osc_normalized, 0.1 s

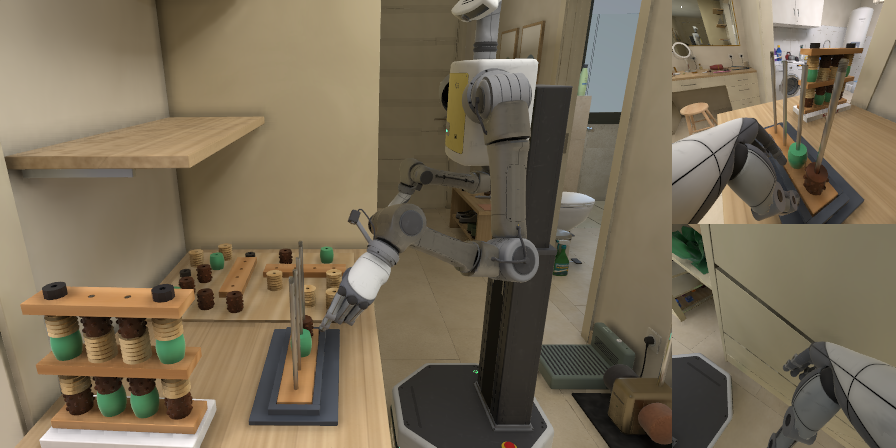R 222 -246 843, -38 -1 -93, 93 2 -38, 104, tips 9 -10 133, 25 112 135, 7 113 135, -11 113 131. L 477 590 958, 53 -14 -84, -21 -98 2, 24, tips 14 -22 134, 16 -78 135, 7 -48 72, -11 -44 64. Base. Camera 446 1361 1400, 2 -95 -31, -100 -2 -1

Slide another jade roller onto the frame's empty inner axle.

[0.000, 0.000, 0.000, 0.000, 0.000, 0.000, -1.00, 0.000, 0.000, 0.000, 0.000, 0.000, 0.000, 0.000, 0.000, 0.000, 0.000, 0.000, 0.000, -0.001, -0.147, 0.009, -0.001, 0.011, -0.045, 0.55, 0.000, 0.000, 0.000, 0.000, 0.000, 0.000, 0.000, 0.004, 0.018, 0.000, -0.003, 0.012, 0.000, 0.000, 0.000]
